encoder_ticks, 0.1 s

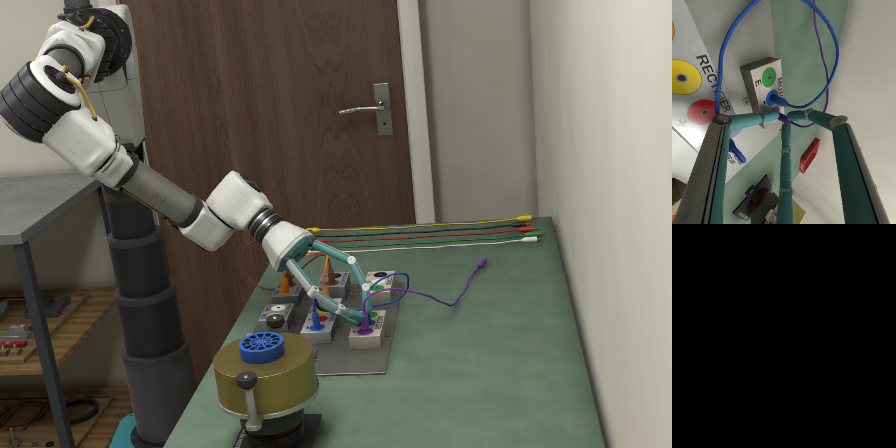R joints 61 89 -112 113 -9 -52 139, 495 -591 56, 65 -44 -62, 33 -57 75, 13, tips 0 -16 199, 10 6 199, -8 9 198. Torso joints 459. Base. Camera 517 -1955 664, -3 95 -31, 99 0 -11
2743,3058,770,3339,1949,1460,3626,13,0,-16,199,10,6,199,-8,9,198,459,0,0,2048

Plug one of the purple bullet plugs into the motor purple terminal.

2742,3041,777,3344,1987,1421,3626,0,0,-16,199,1,2,196,0,3,196,458,0,0,2048
